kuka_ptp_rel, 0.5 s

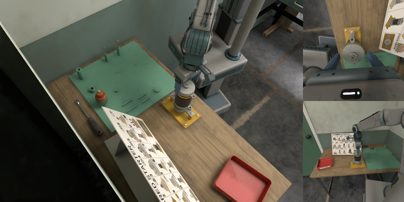R joints -49 9 -1 106 0 65 126, 347 320 195, 0 0 -100, 98 21 0, 86. Torso joints 423. Camera 701 711 910, -24 -46 -86, -90 44 1

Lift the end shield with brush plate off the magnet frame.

PTP_REL {A1 0.08, A2 1.07, A3 0.08, A4 2.11, A5 0.01, A6 -3.18, A7 -0.01}
